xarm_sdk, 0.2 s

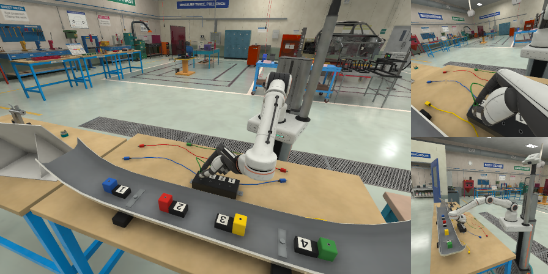R 731 -15 81, 32 -59 -74, -86 -52 4, 0, tips 22 52 176, 22 82 178, 9 64 89, -14 61 79, -31 59 72. Base. Camera 1200 372 580, -68 -55 -48, -63 77 2
arm.set_servo_cartesian([730.6, -15.1, 81.1, 176.8, -42.3, -56.8])
arm.set_gripper_position(0)
arm.move_thumb(21.9, 52.2, 176.2)
arm.move_index(22.5, 82.4, 177.7)
arm.move_middle(9.4, 63.9, 88.6)
arm.move_ring(-14.3, 61.1, 79.2)
arm.move_little(-31.2, 59.4, 72.2)
base.move(0.0, 0.0, 0.0)

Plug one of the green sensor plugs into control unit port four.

arm.set_servo_cartesian([729.5, -14.6, 77.2, 176.8, -42.3, -56.7])
arm.move_thumb(22.8, 61.6, 173.3)
arm.move_index(23.5, 73.4, 174.9)
arm.move_middle(9.3, 63.7, 88.9)
arm.move_ring(-14.5, 61.5, 78.7)
arm.move_little(-30.4, 58.9, 72.8)
base.move(0.0, -0.2, 0.0)
